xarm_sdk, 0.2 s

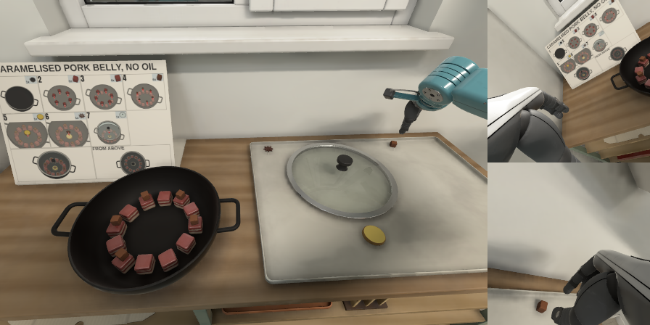R 510 -688 95, 8 -15 -99, 48 -86 17, 13, tips 15 27 124, 15 67 125, 6 44 74. L 410 330 264, 0 0 -100, -100 0 0, 96, tips 15 12 123, 21 -106 124, 4 -106 125. Base. Head -26 42. Camera 218 -36 436, 67 -32 -66, -43 -90 0
right.set_servo_cartesian([510.3, -687.6, 94.6, 170.4, -0.1, 29.0])
right.set_gripper_position(119)
right.move_thumb(14.9, 27.0, 124.0)
right.move_index(15.1, 67.4, 125.2)
right.move_middle(6.4, 43.5, 74.5)
left.set_servo_cartesian([410.1, 330.2, 263.9, 180.0, 0.3, -90.0])
left.set_gripper_position(850)
left.move_thumb(15.2, 12.0, 123.1)
left.move_index(21.2, -105.7, 124.2)
left.move_middle(4.1, -106.2, 125.3)
base.move(0.0, 0.0, 0.0)
head.move(-25.6, 41.6)

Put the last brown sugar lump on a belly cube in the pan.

right.set_servo_cartesian([510.9, -694.3, 82.6, 170.1, 0.1, 28.2])
right.set_gripper_position(118)
right.move_thumb(15.0, 27.2, 124.0)
right.move_index(14.8, 66.8, 125.1)
right.move_middle(6.3, 43.4, 74.0)
left.set_servo_cartesian([410.2, 330.3, 263.8, 180.0, 0.3, -90.0])
head.move(-25.4, 41.6)
